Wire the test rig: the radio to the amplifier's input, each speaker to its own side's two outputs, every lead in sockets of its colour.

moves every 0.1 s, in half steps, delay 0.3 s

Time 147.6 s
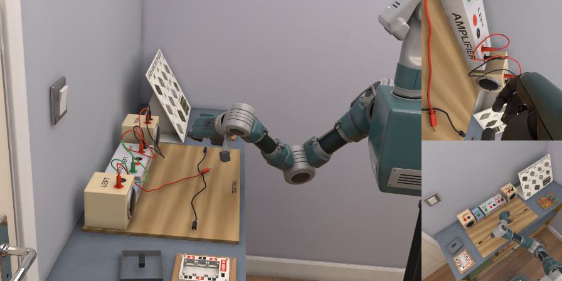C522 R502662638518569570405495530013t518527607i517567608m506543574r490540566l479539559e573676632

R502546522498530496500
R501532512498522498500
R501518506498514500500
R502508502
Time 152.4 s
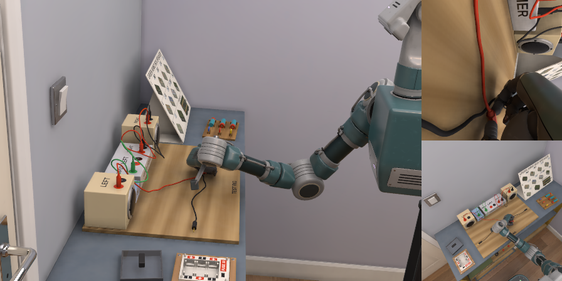C522 R505690646544569557420501560000t518537605i518560606m507544566r490541559l479540554e578681626

R487430489476506524500r499501499l500501499
R481430486474506526500
R472436482474508528500
R464440479474508528500
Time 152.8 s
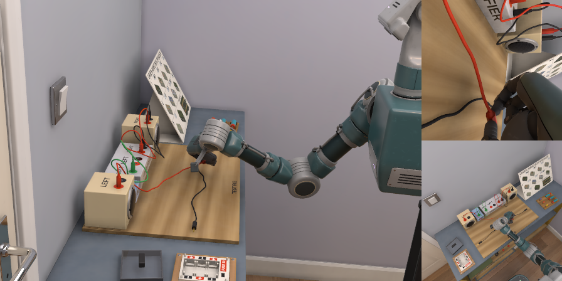C522 R503680645538578549422499562001t518537605i518560607m507544564r490542557l479541551e574679625

R458448478474508528500
R454452478474506528500
R448460479474506528500
R446464477474506528500
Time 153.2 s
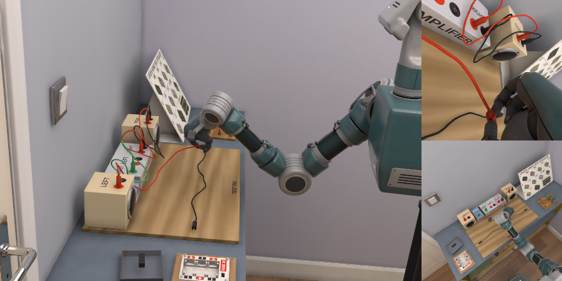C522 R496668641524592531426497567001t518537605i518560607m507545563r490542556l478542551e567674620

R442472479474506528500
R440476481474508528500e478476496
R436482484474508528500e481478508
R436488486474506528500t501506497i501495498m500501499r500501499e484482505
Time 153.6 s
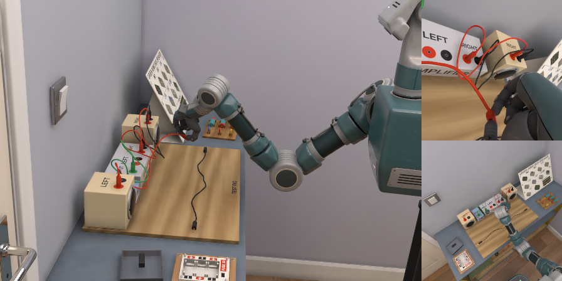C522 R485660636506599512430496571001t518537605i518560607m507545563r490542556l478542551e560669614

R434494486474506528500t501507496i501493497e491488509
R435502488474506528500t501509496i501492497e496492522
R437510492475506530500t501510495i502491496e503496532
R439520493475506530500t501511494i502490495e509502535
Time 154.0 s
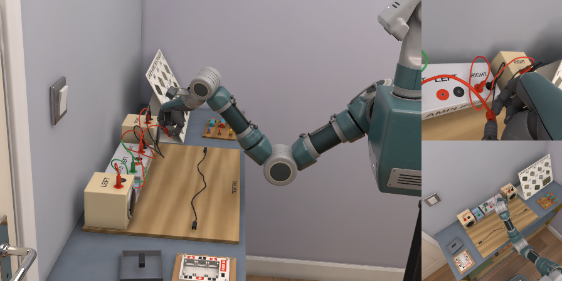C522 R471656632487599494435496576001t518537605i518560607m507545563r490543556l478542551e555664613

R445534495474506528500t501512493i502488493e515510537
R451544494474506526500e521516534
R465548495478506524500t502513492e525520530
R478542496484504520500e524520526
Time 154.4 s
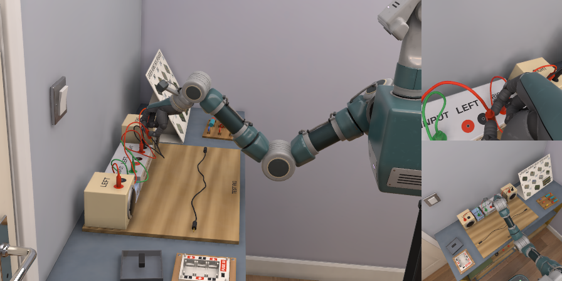C522 R457657630467592477439498579001t518537606i519560607m507545563r490543556l478542551e555663619

R490532497491502513500e518514520
R496518496495500507500t501509495i502491495e511506515
R500508496t500505497i501495497e505500510
hold
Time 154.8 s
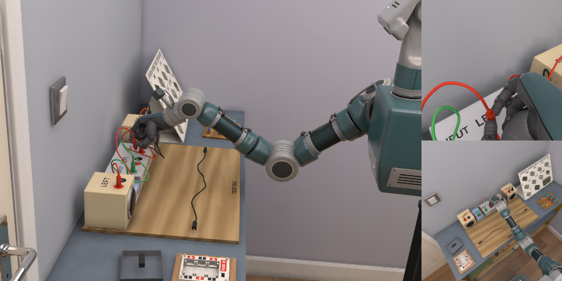C522 R448666629452580465443502582001t518537606i518560607m507545563r490543556l478542551e560666625

R502500498
Ri501495498
R504500500
R508508499500502502500e509506507
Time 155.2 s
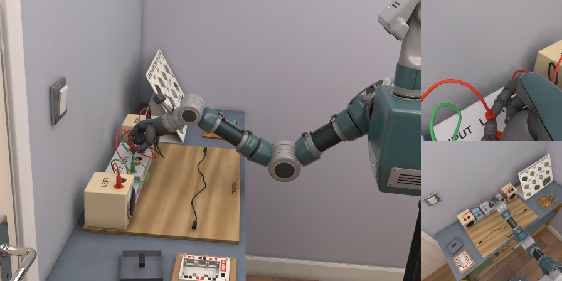C522 R447668629450578463443502582001t518537606i518560607m507545563r490543556l478542551e561667627

R512516501500502504500e515512515
R512518501500502504500e518512517
R510512499e511506515
R506508497e507502509
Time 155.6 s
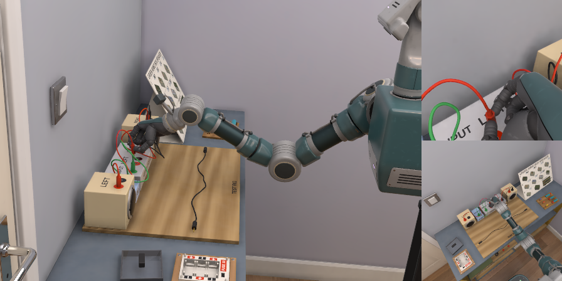C522 R447669629449578463443502582001t518537606i518560607m507545563r490543556l478542551e562668627

R502508498e502500504
R498506498e498498500
R496506500
R496504500
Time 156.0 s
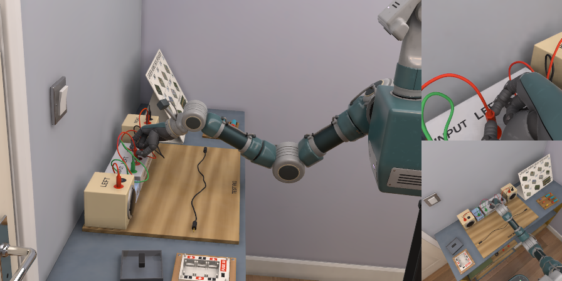C522 R449672629447577464444501583001t518537606i518560607m507545563r490543556l478542551e565670630

R498506500500502502500
R502504500499504506500e506504503
R506502497499508510500t500503499i500497499e513508509
R510498497499512516500t499496503i499500502m500498512r500497510l501497509e521514512
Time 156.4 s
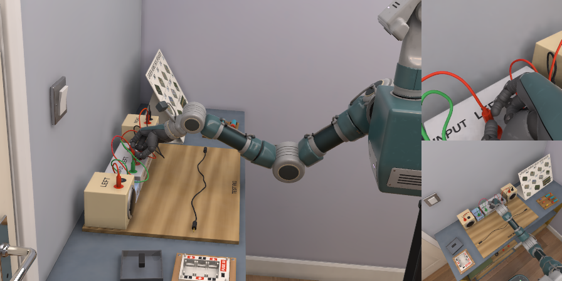C522 R448674630448577464444501583000t518538605i519558607m507545563r490543556l478542551e565670630

R510500495498514518500t499500504i500498503e522520502
R508500495499508514500i500498502
Rt500503501i500496500l500500502
R500498498500500500500t501505497i501495497m500500499l500500499
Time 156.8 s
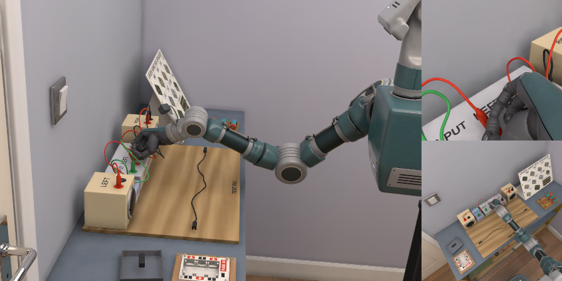C522 R448674630441573466449498586000t518542604i519555606m507544565r490542558l478541553e567672631

Rt502508495i502492495m500500497r500500497l501500497
R502498498t501503498i501497498m500500497
Rt500502499i500498499m500500497r500500497l501500497
Rm500500497r500500497l500500498
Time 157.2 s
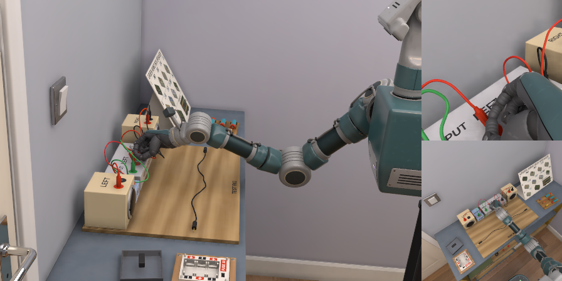C522 R449674630435569468452496588000t517542607i519553608m507543574r490540566l479539560e569674631

Rt500501499i500498499m500500497
R502498498502500498500t500499499i500501499m500500499r500501499
R502498498502500496500t500493501i499507500m500500502r500500502l500500502
R502498498503500494500t500488500i498512500m499500505
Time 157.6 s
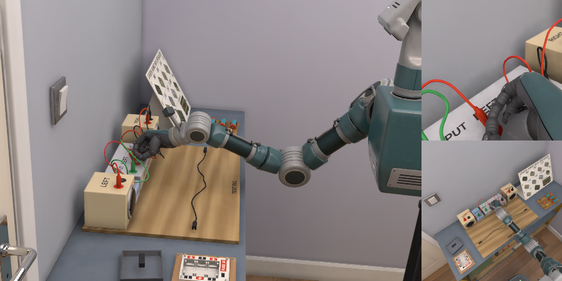C522 R449674630436570468452496588000t517542606i519553608m507543570r490540562l479539556e569674631

R502498498503500490500t500488502i498511501m499500505r500500502
R500498498505500488500m500500502r500500502l500500502
R498496496507500485500t500498500m500500501r500500502
R493498495507500485500t500500499r500500502
